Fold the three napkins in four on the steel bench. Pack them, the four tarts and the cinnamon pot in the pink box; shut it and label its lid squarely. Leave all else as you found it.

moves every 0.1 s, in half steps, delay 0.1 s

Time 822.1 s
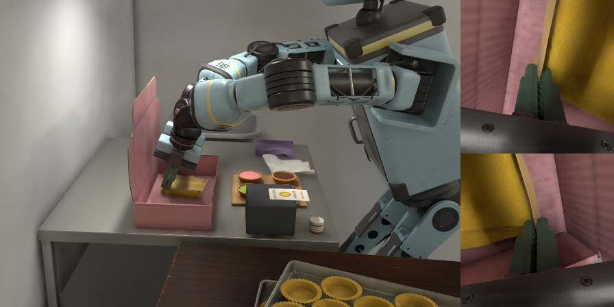C521 R457641586467594491406467504003e522571650 L456641562468594509594532495002e525558507

hold
hold
hold
R497500503502500502510 L496500499500498502510
R493498503501500504500 L494500499499498504511
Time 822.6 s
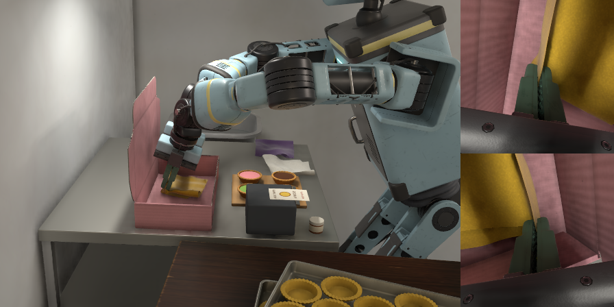C521 R457641586467594491406467504003e522571650 L456641562468594509594533495002e525558507

R492498500501500506500 L494500501501500506500
R494498499501500506507 L493500503500500508507
R496498499501500506500 L494500501500500508500
R496498501501500506500 L494498501501500506500
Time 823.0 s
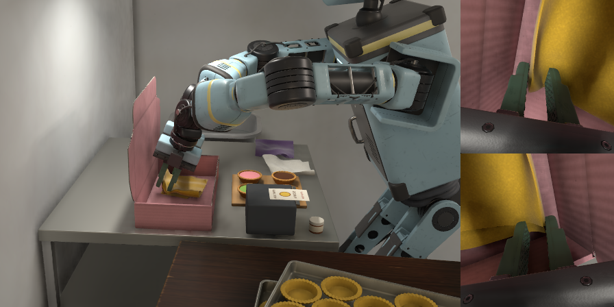C521 R456641587463593491407463505020e522571650 L455641562464593509593536496020e525558507

R496498501 L496498501499500504500
R498498500500500502500 L498498502500500502500
R498498498500500502500 L498498502500500502500
R498498500502500502503
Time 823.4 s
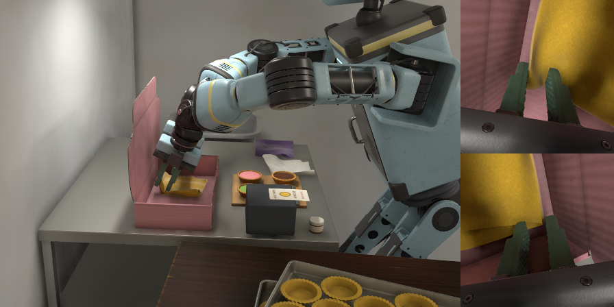C521 R455640587460591492408460505020e522570651 L454641562461592509592540495020e525558507

R502494498 L502494500
R504488499500500500500 L504488501
R504480501498500498500 L506480499500500498500
R506476501499500496500e497480503 L508478500501500496500
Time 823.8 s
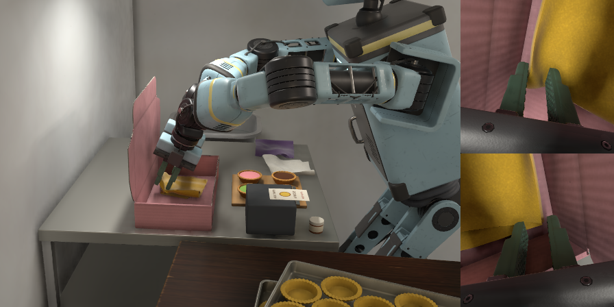C521 R455639587459591492409460504023e522570651 L454639562460591509591540495020e526557506

R508476500 L508476500
R511474498501500496500 L510474500501500496500
R515472499499500494500 L513470499499500494500
R516470501499500494500 L516470501499500494500
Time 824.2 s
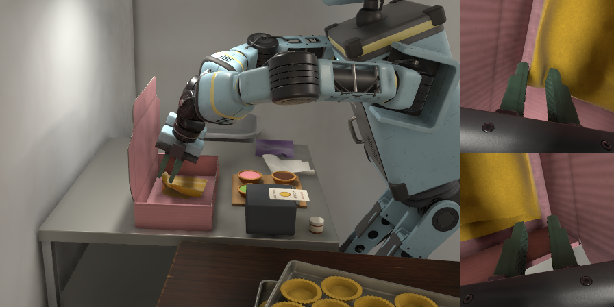C521 R457633587462592492408462504023e522565652 L456634562463592509592538496020e527554505

R521468505500500492500 L521468505499500494500e507474497
R526464504500500492500 L525464506500500492500
R528464504500500492500 L528464504500500490500
R528464504500500490500 L530466504500500490500
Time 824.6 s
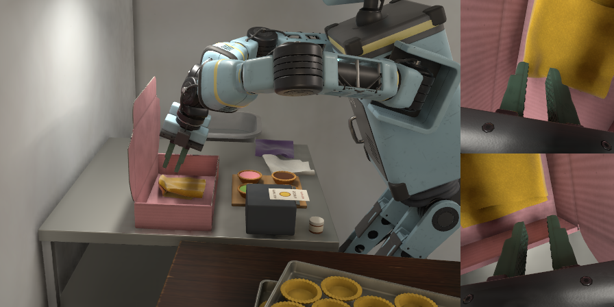C521 R462625587467594491406468504023e521560656 L461626562468594509595532495020e529548503

R528468504500500490500 L527466506500500492500
R525470506500500492500 L525470506500500492500
R519478506499500494500 L520478504500500492500
R514484503499500494500e501484504 L514484503499500494500
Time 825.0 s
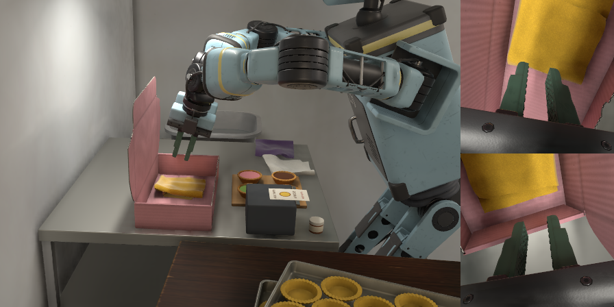C521 R468618588473596491404474505023e521556660 L467619563474596508596526496020e531545502

R508492500
L502498500
hold
hold
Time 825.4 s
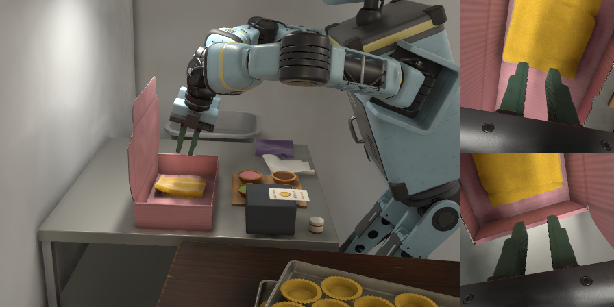C521 R469617588476597491403476505023e521554660 L468618564476597508597524496020e531545502

R508500508 L510498508500500498503
R521500517500498498503 L523498517498498498504
R529498527501496496500 L532498523499498496500
R534498530501496494500 L537498527499498496500
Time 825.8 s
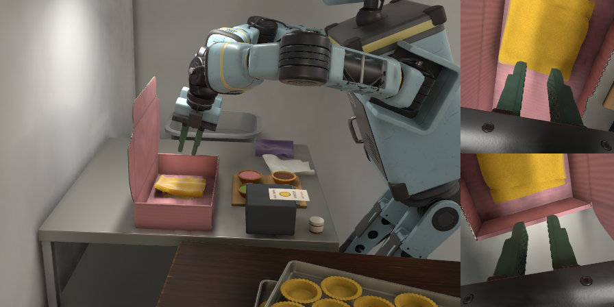C521 R472617590476597491403476504026e521554662 L471617565477597508597523496024e531544503

R540500531501496494500 L545496530499496494500e500484510
R546500533501496494500e500488547 L550496535499496494503e495482515
R549500537502496492500e502486548 L551498536500496492500e493488515
R547496537500496492503e504486546 L551496538500494492500e494486519
